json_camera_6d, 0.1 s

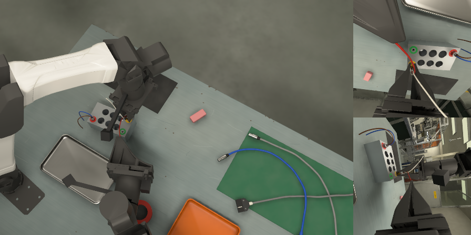R -139 56 879, 12 -89 45, 1 -45 -89, 0. L -126 1 959, 1 34 94, -86 -48 18, 9. Camera 962, 0 -35 -94
{"right": {"position": [-0.139, 0.056, 0.879], "rotation": [-0.992, -0.114, 0.046, 0.010, -0.449, -0.894], "gripper": 0.000}, "left": {"position": [-0.126, 0.001, 0.959], "rotation": [-0.508, 0.810, -0.293, -0.861, -0.476, 0.180], "gripper": 0.009}}

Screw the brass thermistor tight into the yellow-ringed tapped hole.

{"right": {"position": [-0.139, 0.056, 0.879], "rotation": [-0.992, -0.114, 0.046, 0.010, -0.449, -0.894], "gripper": 0.000}, "left": {"position": [-0.126, 0.001, 0.959], "rotation": [-0.789, 0.580, -0.203, -0.615, -0.739, 0.277], "gripper": 0.005}}
